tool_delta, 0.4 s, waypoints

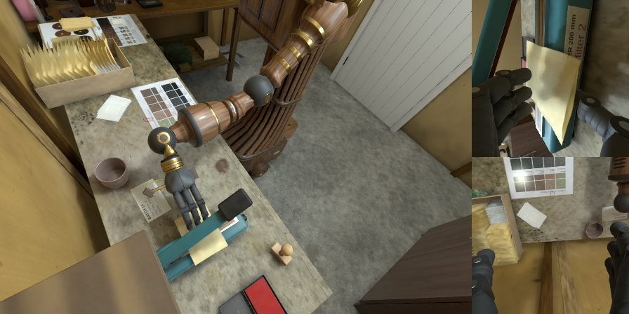R -260 211 607, 0 100 0, 53 0 -85, 126, tips 0 -75 145, 23 74 147, 0 74 147, -23 74 147. L -22 620 204, 45 47 -76, -24 88 40, 42, tips 0 31 145, 23 -30 147, 0 -29 147, -23 -29 147. Camera 687, 12 82 56, 99 -15 0

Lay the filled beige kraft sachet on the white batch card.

R499500501500500500500 L500500500499499500491t500497502i500506499m500506499r500506499
